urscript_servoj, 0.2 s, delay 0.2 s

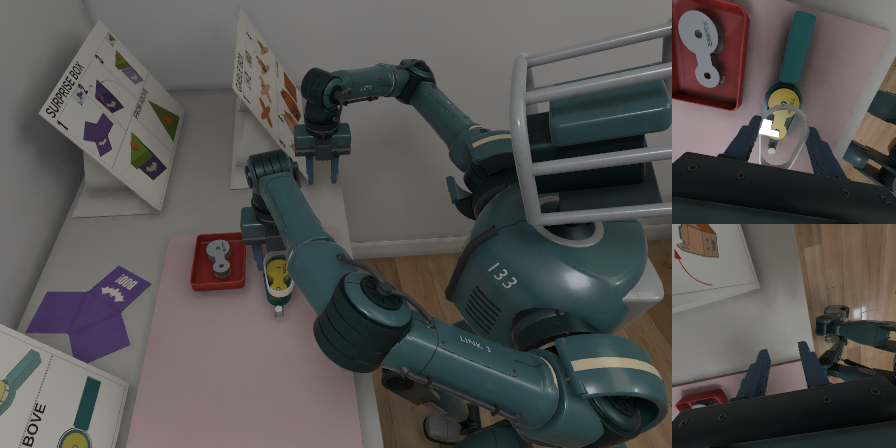R joints 103 68 -80 115 -76 107 -45, 380 -305 942, 0 1 -100, -100 -8 0, 38. L joints 116 -4 -105 70 -60 85 -16, 455 -82 927, 0 0 -100, -100 -9 0, 58. Torso joints 249. Base. Camera 367 462 1580, -2 -70 -71, -100 0 2
servoj([1.7893, 1.1902, -1.3982, 2.0049, -1.3232, 1.8667, -0.7930]) # right
rq_move(168) # right
servoj([2.0234, -0.0634, -1.8368, 1.2202, -1.0432, 1.4779, -0.2833]) # left
rq_move(120) # left
set_torso([0.249])
set_base([0.000, 0.000, 0.0000])

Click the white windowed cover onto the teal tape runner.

servoj([1.7894, 1.1875, -1.3988, 2.0040, -1.3235, 1.8671, -0.7908]) # right
servoj([1.9749, -0.1226, -1.8554, 1.1541, -1.0701, 1.4489, -0.2911]) # left
rq_move(143) # left
set_base([0.000, 0.000, 0.0001])
